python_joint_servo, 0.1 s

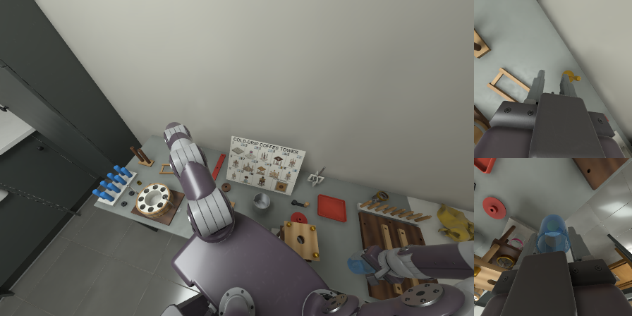R joints 25 25 28 122 3 6 -14, 311 -303 241, 0 0 -100, -23 -97 0, 58. L joints 67 76 19 40 0 15 0, 310 776 148, 20 46 -86, 92 -39 0, 33. Torso joints 875. Base. Head 39 54. Camera -3 46 960, 45 36 -81, 63 -78 0
right.servo_j([0.433, 0.440, 0.481, 2.121, 0.049, 0.101, -0.245])
right.gripper.move(0.058)
left.servo_j([1.169, 1.328, 0.329, 0.695, -0.004, 0.263, 0.008])
left.gripper.move(0.033)
torso.move(0.875)
base.move(0.000, 0.000, 0.000)
head.move(0.676, 0.951)

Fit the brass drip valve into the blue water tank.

right.servo_j([0.432, 0.457, 0.478, 2.117, 0.048, 0.092, -0.244])
right.gripper.move(0.054)
left.servo_j([1.167, 1.341, 0.325, 0.687, -0.008, 0.261, 0.011])
torso.move(0.878)
base.move(-0.028, 0.020, -0.093)
head.move(0.674, 0.952)
